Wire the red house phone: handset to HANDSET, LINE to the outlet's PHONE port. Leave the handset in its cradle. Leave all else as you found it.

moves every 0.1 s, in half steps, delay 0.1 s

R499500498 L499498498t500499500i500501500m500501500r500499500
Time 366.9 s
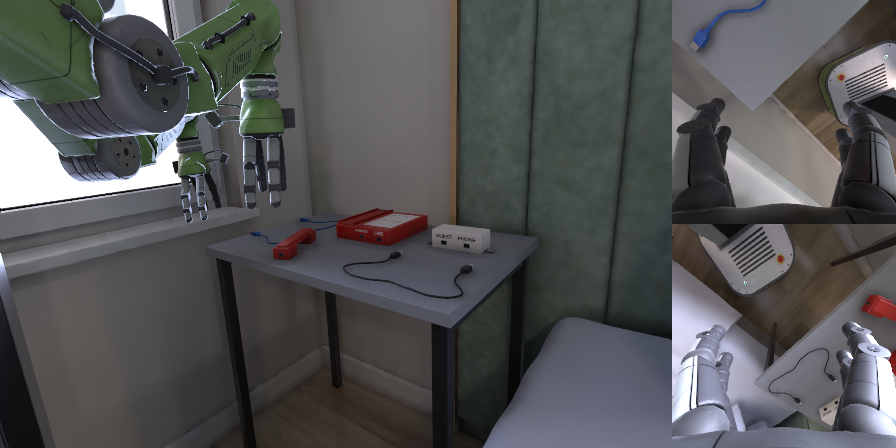C514 R469523410497600502494497600126t518426647i518574647m482574647r482426647e451487339 L412544492508600501506501400126t518574647i518426647m482426647r482574647e397503417

R503502497502498499500t500506500i500494500m500494500r500506500 L505500496500504500500t500494500i500506500m500506500r500494500
R509506491505498496500t500512500i500489500m500489500r500511500 L513500494502510499500t500488500i500512500m500512500r500488500
R518514486510494493500t500511500i500489500m500489500r500511500 L526500490504522500500t500489500i500512500m500512500r500488500
R525522478513492490500t500509499i500489499m500489499r500511499 L540500487506532499500t500491500i500511500m500511500r500489500
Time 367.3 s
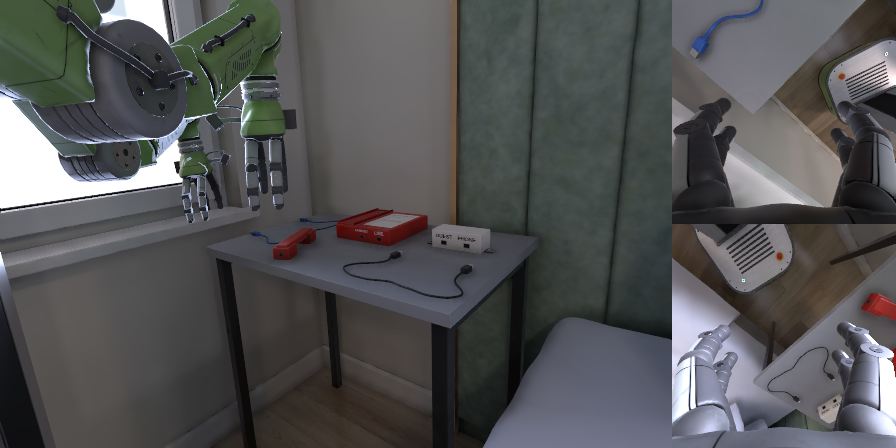C514 R470524410498600504493496600120t518432647i518568647m482568647r482432647e450488338 L413544491508600501503501400120t518568647i518432647m482432647r482568647e397503417

R537532470518488486500t500506500i500489500m500489500r500511500 L554502483507542501500t500494500i500511500m500511500r500489500
R549540463520484480500t500505500i500489500m500489500r500511500 L567504479508552503500t500495500i500511500m500511500r500489500
R562550457519480478500t500505500i500488500m500488500r500512500 L574504474510560502500t500495500i500511500m500511500r500489500
R569556454513478481500t500507500i500489500m500489500r500511500 L575504471510562502500t500493500i500511500m500511500r500489500
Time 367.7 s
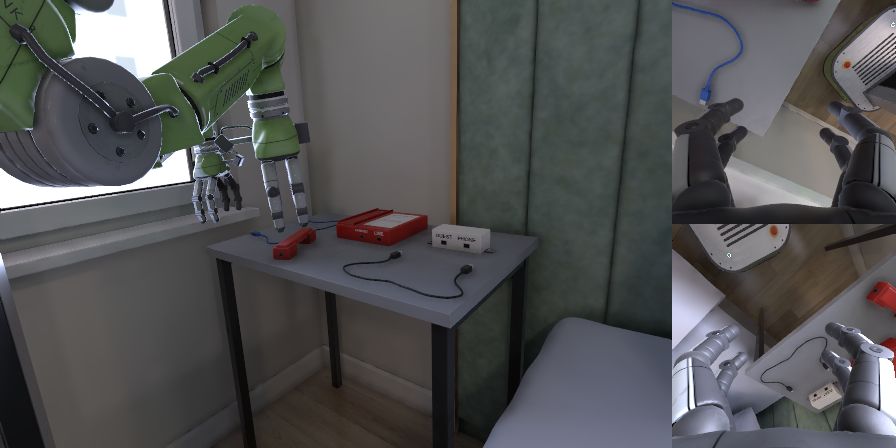C514 R480531404509598518482484597093t518443647i518552647m482552647r482448647e447496328 L425545488507600505469507405093t518557647i518448647m482448647r482552647e397505415

R575560451504476489500t500508500i500489500m500489500r500511500 L572506466508564503500t500492500i500504500m500504500r500496500
R578560450494474496500t500509500i500488500m500488500r500512500 L569506463506564504500t500491500i500505500m500505500r500495500
R576558455483476501500t500509500i500488500m500488500r500512500 L565506460505564502500t500491500e499512498
R568552461475478507500t500509500i500488500m500488500r500512500e528492542 L561504455503564503500t500499500i500507500m500507500r500493500e500514500
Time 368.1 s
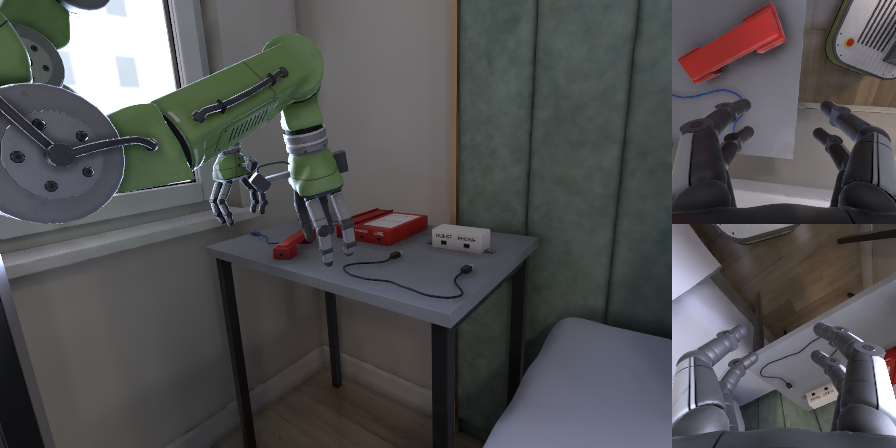C514 R495544394510597521464484592070t518453647i518539647m482539647r482461647e442502322 L440546480507600507429510430076t518547647i518456647m482456647r482544647e397507414

R556540469474482510500t500509500i500488500m500488500r500512500 L557504451503564503500t500488499i500524496m500524496r500476496
R546532475477486508500t500510500i500488500m500488500r500512500 L553504446502564505500t500499500i500501500m500501500r500499500
R531524482484490507500t500512500i500494500m500494500r500506500 L548506441502562505500t500493499i500505499m500505499r500495499
R522514486487494506500t500512500i500495500m500495500r500505500 L546506436501562506500t500503500i500488501m500488501r500512501
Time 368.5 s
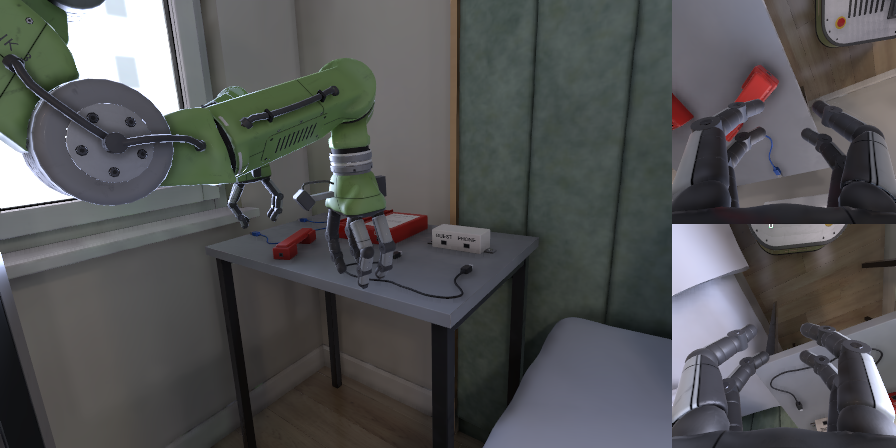C514 R506552388503600506454496589048t518463647i518527647m482527647r482473647e449500331 L451547472507600507407509464053t518539647i518470645m482470645r482530645e397509414

R511506491493496503500i500499500m500499500r500501500 L542504431498564505500
R505502496t500508498i500485496m500485496r500515496 L537504426498564505500
Rt500502500i500499500m500499500r500501500 L532504424498562505500
Rt500505499i500495498m500495498r500505498 L530506421496562506500
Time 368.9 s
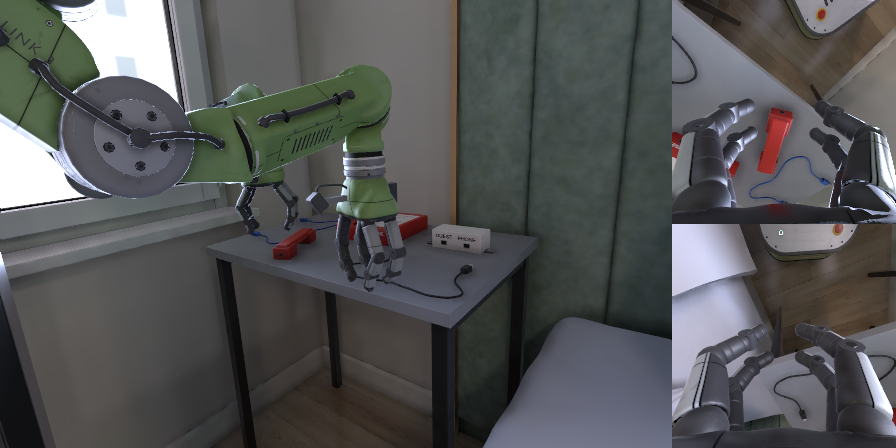C514 R509554386500600501451499587025t518476646i518517645m482517645r482483645e452499334 L461548456504600505401503514067t518541647i518459646m482459646r482541646e396509414

Rt500501501i500506502m500506502r500494502 L527506429494556507500
Ri500504501m500504501r500496501 L522504440495546504500
L515502454495534502500
L510500467496524502500e505504502
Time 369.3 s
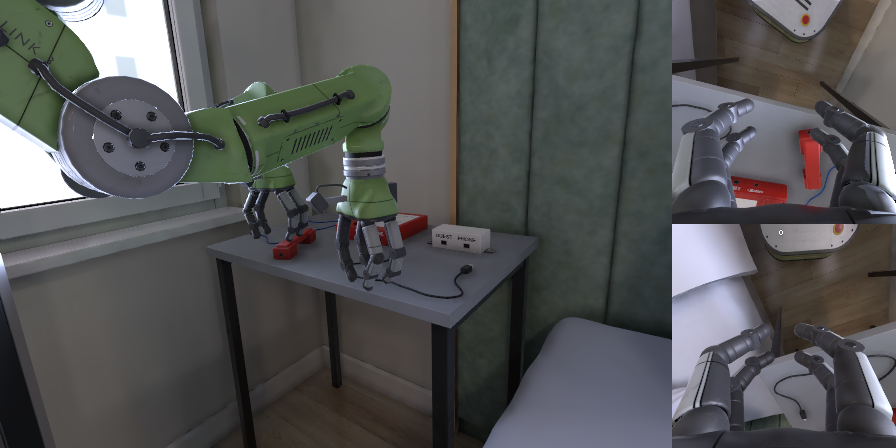C514 R509554386500600500451499587027t518478647i518521647m482521647r482479647e452499334 L466550442501600502413500550067t518542647i518459646m482459646r482541646e397509414

L506500480498514501500e505504502
Le503502501
hold
hold
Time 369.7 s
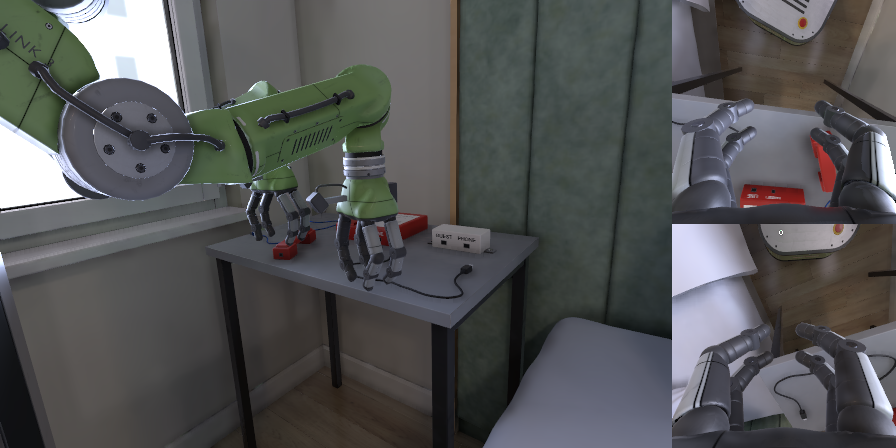C514 R509554386500600500451499587028t518478647i518521647m482521647r482479647e452500334 L467550438500600501418500557067t518542647i518459646m482459646r482541646e397509415

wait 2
L497498499
hold
L497498499
hold
L497498499500502500500
hold
L499500498500500500500 B504501503
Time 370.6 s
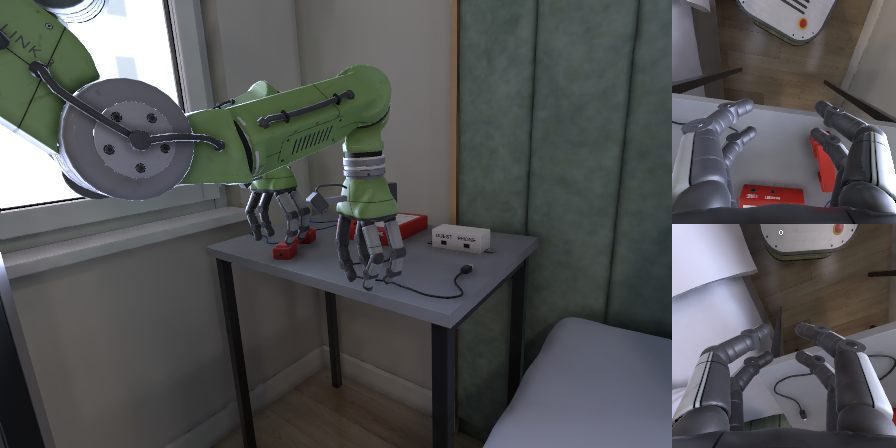C514 R509554386500600500451499587028t518478647i518521647m482521647r482479647e452500334 L467550438500600500418500558067t518542647i518459646m482459646r482541646e397509415

B513503512
B525506525
L502502506 B537510536
B547513545
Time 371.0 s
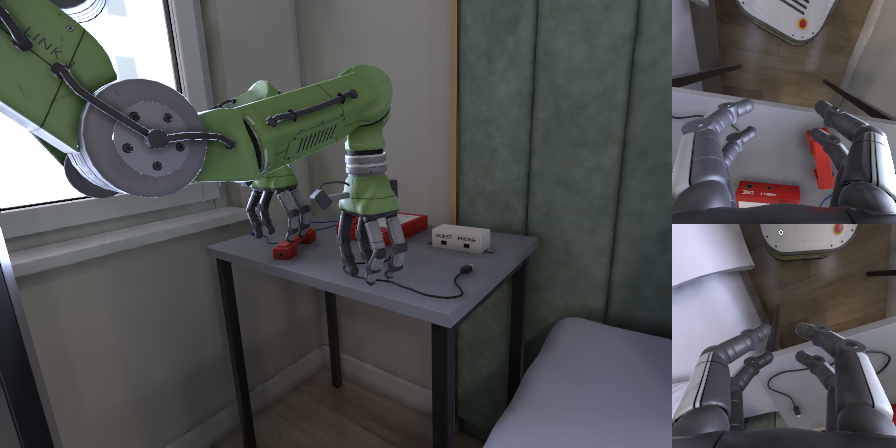C514 R510554389500600501449499586028t518478647i518521647m482521647r482479647e457500339 L467549441500600501417500556067t518542647i518459646m482459646r482541646e399509418

B553515550
B555515553
B553515552
B549513548
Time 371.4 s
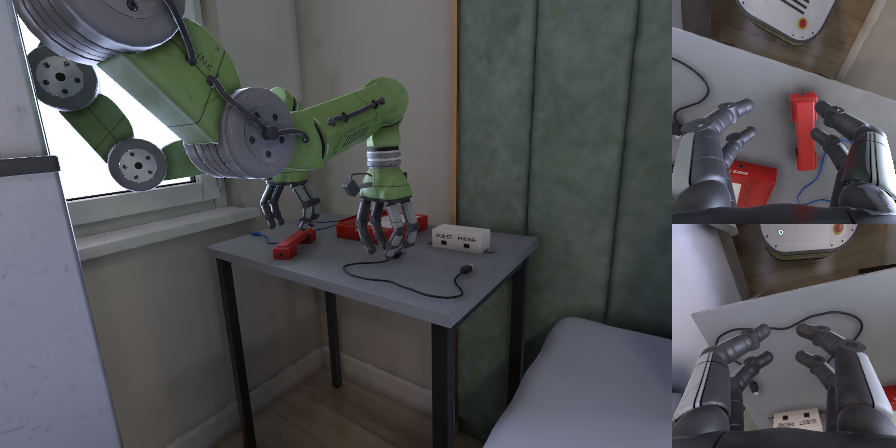C514 R521554423500600500437499578028t518478647i518521647m482521647r482479647e474500362 L471550468500600500410500543067t518542647i518459646m482459646r482541646e406509433

B541511540
B531508530
B519505518
hold
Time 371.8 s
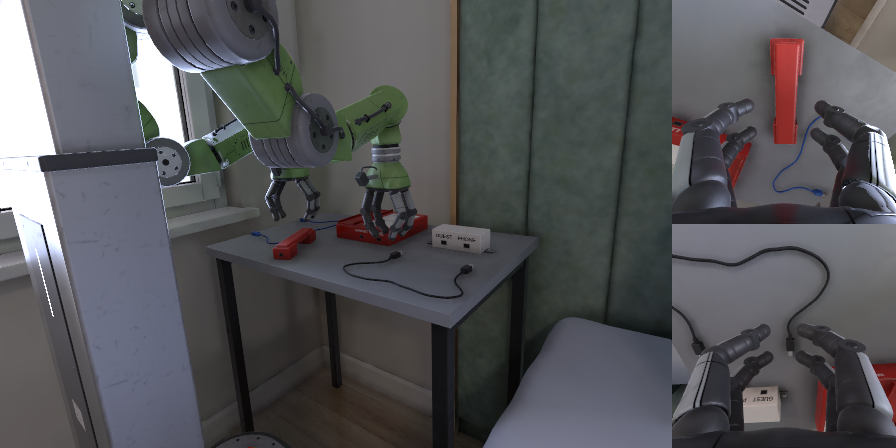C514 R525554450500600500428500570028t518478647i518521647m482521647r482479647e486500384 L470550489500600500405500532067t518542647i518459646m482459646r482541646e409509445

hold
hold
hold
hold
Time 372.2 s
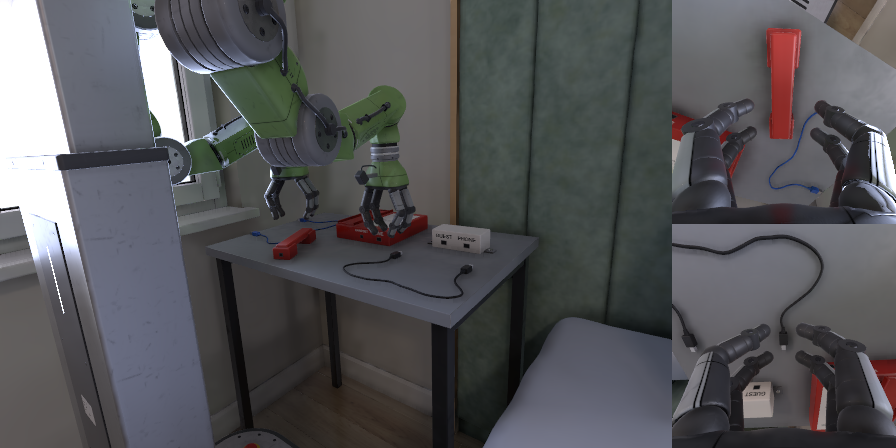C514 R525554452500600501427499569028t518478647i518521647m482521647r482479647e487500386 L469549490500600500405500530067t518542647i518459646m482459646r482541646e410509447

hold
hold
hold
hold
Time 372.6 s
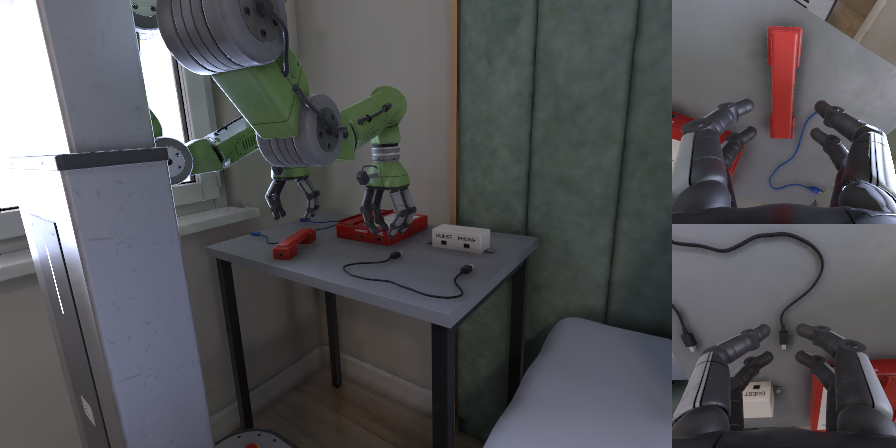C514 R525554453500600500427499569028t518478647i518521647m482521647r482479647e487500386 L470550491500600500405500530067t518542647i518459646m482459646r482541646e410509447

hold
R500508500t500501500 L500510502498500500500t500498500i500502500m500502500r500498500
R500518500 L503522508496500500500t500495500i500505500m500505500r500495500
R500528500 L506536513494500503500
